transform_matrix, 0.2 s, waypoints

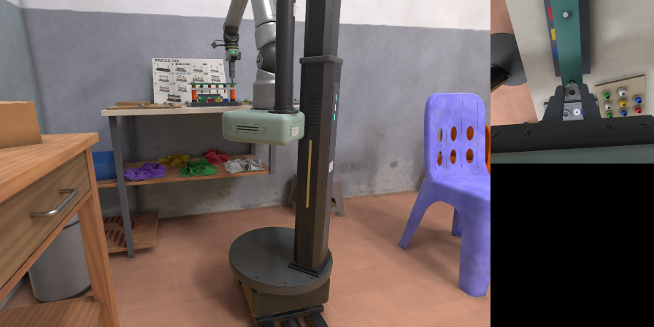R 421 -303 951, 0 0 -100, 71 -70 0, 22. Base. Camera -402 906 876, 51 -82 -26, -85 -52 -1
matrix: 0.705 0.710 0.000 0.421 0.710 -0.705 -0.001 -0.303 -0.001 0.000 -1.000 0.951; gripper: 0.022
base: 0.000 0.000 0.000

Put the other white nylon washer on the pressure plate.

matrix: 0.705 0.710 0.000 0.421 0.710 -0.705 -0.001 -0.303 -0.001 0.000 -1.000 0.938; gripper: 0.000
base: 0.000 0.000 0.001
